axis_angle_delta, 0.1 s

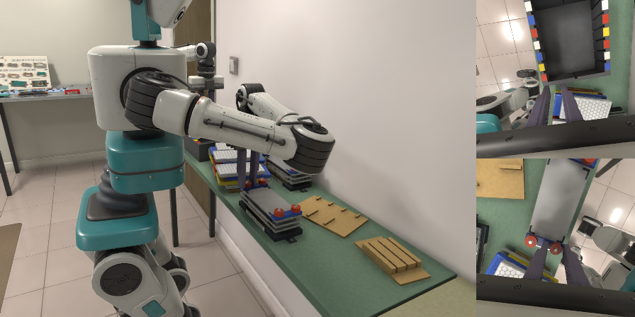R 321 -73 85, -1 0 -100, -96 -29 1, 32. L 300 335 177, 0 0 -100, 99 12 0, 23. Base. Camera 2 -863 500, 32 87 -37, 94 -33 2

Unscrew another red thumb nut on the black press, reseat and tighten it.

right position: 0.0 0.0 0.0; rotation: -0.10 0.07 0.99 4.0
left position: 0.0 0.0 0.0
base: 0.0 0.0 0.0
